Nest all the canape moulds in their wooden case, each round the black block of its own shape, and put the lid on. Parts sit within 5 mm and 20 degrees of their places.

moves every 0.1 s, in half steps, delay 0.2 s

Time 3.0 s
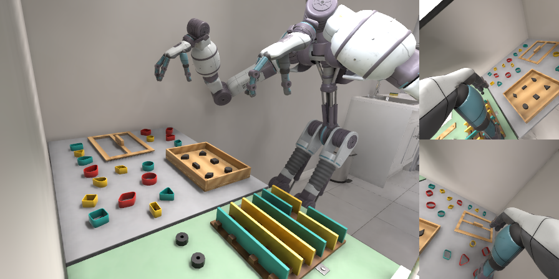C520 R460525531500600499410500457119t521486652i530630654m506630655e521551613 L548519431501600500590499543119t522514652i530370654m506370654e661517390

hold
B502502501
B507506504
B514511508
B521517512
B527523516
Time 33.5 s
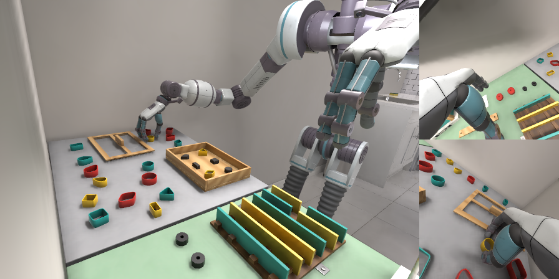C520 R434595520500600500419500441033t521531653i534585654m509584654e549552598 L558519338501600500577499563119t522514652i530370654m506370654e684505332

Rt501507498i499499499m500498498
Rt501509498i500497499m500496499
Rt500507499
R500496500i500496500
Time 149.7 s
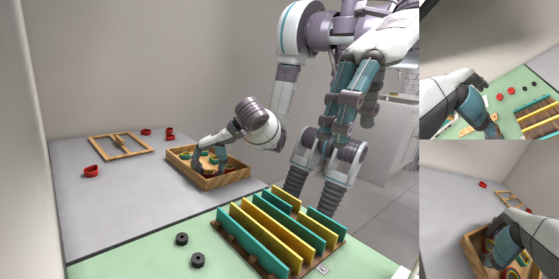C520 R507593431500600500407500538048t522522653i534591655m509591654e582586513 L558519338501600500577499563119t522514652i530370654m506370654e684505332

hold
R500488500
R500470500
R494452511500498500500t500497500i500504500m500503500e475498496
R484440531500494500500t500495500i500504500m500505500e465498511
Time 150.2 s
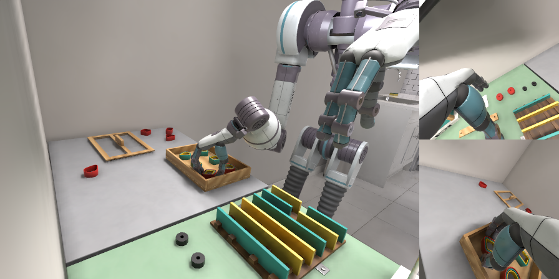C520 R507592431500600500407499538049t522523653i533593655m509593654e582586513 L558519338501600500577499563119t522514652i530370654m506370654e684505332

R472448557500488500500e465500538
R462470581500486500500e474500565
R454490596500486500500e481500586
R452494598500484500500e484496594
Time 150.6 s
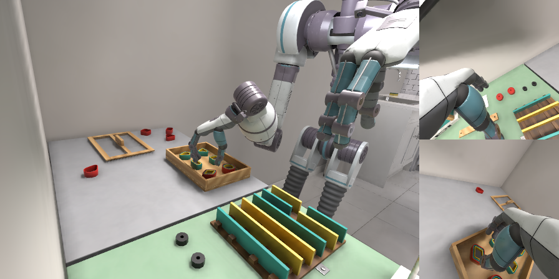C520 R502580439499600500405499532058t522519653i534597655m509597654e575586520 L558519338500600500577499563119t522514652i530370654m506370654e684506332

R452498598500484500500e489492597
R452500596500484500500e491488597
R454502596500484500500e494486596
R454500596500486500500e496482596
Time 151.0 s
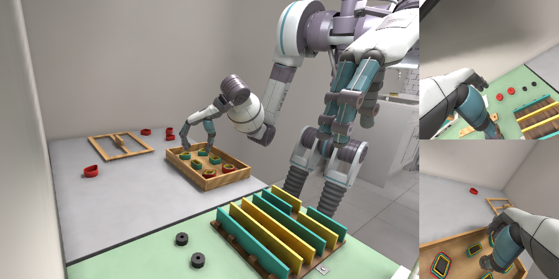C520 R492580460500600500402500521059t522518653i534598655m509598654e572584540 L558519338500600500577499563119t522514652i530370654m506370654e684505332

R452500598500486502500
R452498596500484502500
R454502598500484500500
R454500598500486500500
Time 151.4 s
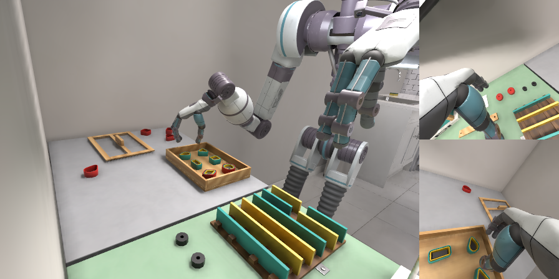C520 R481579481499600500400500509059t522518653i534598655m509598654e572579560 L558519338500600500577500563119t522514652i530370654m506370654e684505332

R452500596500486502500e503464587
R452502596500484502500
R452502596500484500500
R454502596500486500500
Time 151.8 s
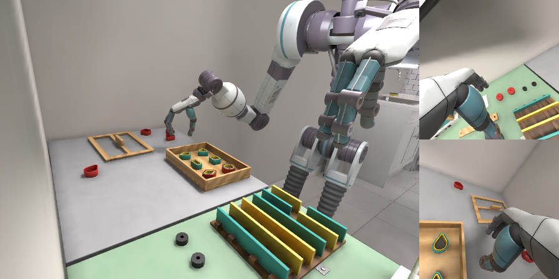C520 R471580502500600500400500498059t522518653i534598655m509598654e572572579 L558519338500600500577499563119t522514652i530370654m506370654e684506332

R456506594500486502500
R457518590500486502500
R468530568500488500500
R481538537
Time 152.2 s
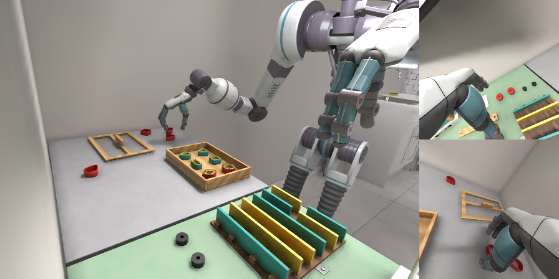C520 R462580520500600500401500487059t522518653i534598655m509598654e573566590 L558519338500600500577499563119t522514652i530370654m506370654e684506332

R494534513500498502500
R500518502
hold
R500500498
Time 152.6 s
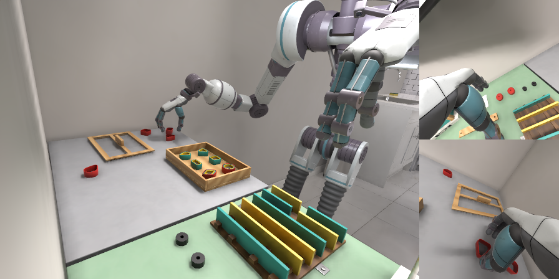C520 R457588530500600499402499482059t522518653i534598655m509598654e577563595 L558519338501600500577499563119t522514652i530370654m506370654e684506332

hold
hold
hold
R500514500502498498500
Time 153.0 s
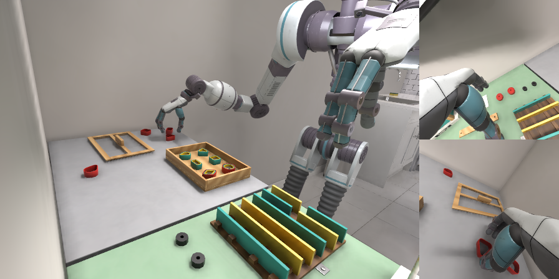C520 R457588530499600500402499482059t522518653i534598655m509598654e577563595 L558519338501600500577499563119t522514652i530370654m506370654e684506332

R500530498t500503500i500498500m500498500
R500536498500498498500t500506500i500495500m500495500
R500532500t500506500i500495500
R500522500t500505500i500495500m500495500
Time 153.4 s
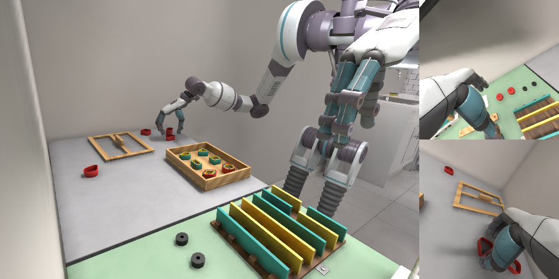C520 R457591529500600500402500481058t522519653i534597655m509597654e577563594 L558519338501600500577499563119t522514652i530370654m506370654e684506332

R500512500t500504500i500494500m500495500
hold
Rt499500500i500499500m500499500
Rt500504499i500499499m500499499
